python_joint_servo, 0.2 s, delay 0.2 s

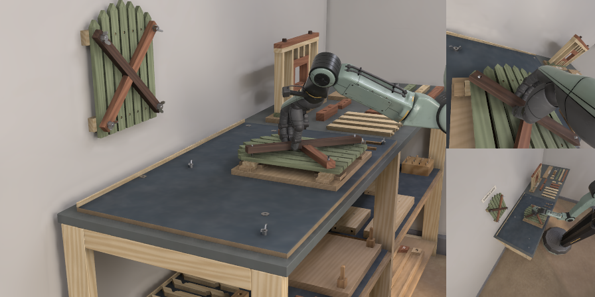R joints -21 1 115 -35 -95 60, 535 56 84, 7 1 -100, 68 -74 4, 19, tips 20 35 149, 31 74 150, 8 73 149, -13 52 67. Torso joints 726. Base. Camera -33 1626 580, 43 -86 -29, -90 -44 -2
arm.servo_j([-0.365, 0.010, 2.005, -0.609, -1.653, 1.044])
arm.gripper.move(0.019)
arm.move_thumb(0.020, 0.035, 0.149)
arm.move_index(0.031, 0.074, 0.150)
arm.move_middle(0.008, 0.073, 0.149)
arm.move_ring(-0.013, 0.052, 0.067)
torso.move(0.726)
base.move(0.000, 0.000, 0.000)

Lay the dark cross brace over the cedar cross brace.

arm.servo_j([-0.371, 0.004, 2.010, -0.612, -1.655, 1.050])
arm.gripper.move(0.005)
arm.move_thumb(0.022, 0.060, 0.141)
arm.move_index(0.029, 0.062, 0.145)
arm.move_middle(0.008, 0.061, 0.144)
